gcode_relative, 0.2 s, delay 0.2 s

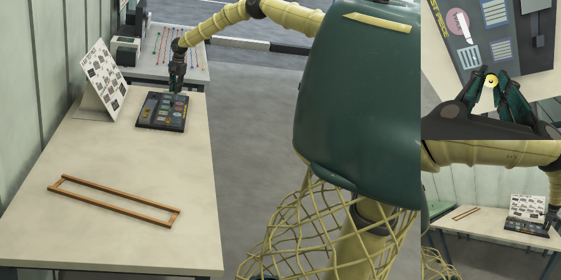R 927 -497 59, 0 0 -100, 100 -7 0, 23. Base. Camera -5 1194 835, 33 -81 -48, -89 -44 13

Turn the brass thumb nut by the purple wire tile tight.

G91 G1 X0.0 Y0.9 Z0.0 A0.4 B-0.6 C-15.2 S15.4
